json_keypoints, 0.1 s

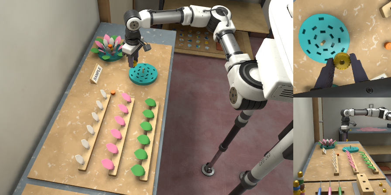R 701 -225 919, -1 0 -100, 34 94 0, 32. Base. Camera 534 580 1652, 7 -63 -77, -99 -16 4
{"arm": {"points": [701.5, -225.8, 1039.4, 691.8, -249.9, 919.4, 709.3, -200.9, 919.4]}, "base": [0.0, 0.0, 0.000]}

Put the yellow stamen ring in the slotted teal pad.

{"arm": {"points": [667.9, -255.3, 1026.0, 658.4, -277.1, 906.1, 674.2, -232.5, 906.0]}}
